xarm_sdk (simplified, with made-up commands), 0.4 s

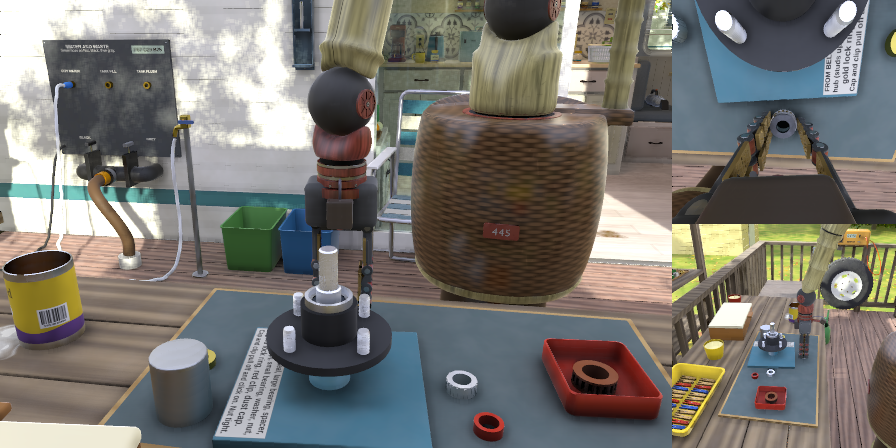R 489 -209 41, 0 0 -100, 21 -98 0, 41. Camera 1137 -26 400, -90 -27 -34, -28 96 -1
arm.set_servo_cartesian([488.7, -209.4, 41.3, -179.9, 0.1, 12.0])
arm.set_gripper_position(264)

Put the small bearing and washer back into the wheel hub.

arm.set_servo_cartesian([489.6, -208.7, 67.7, -179.8, 0.1, 11.9])
arm.set_gripper_position(212)
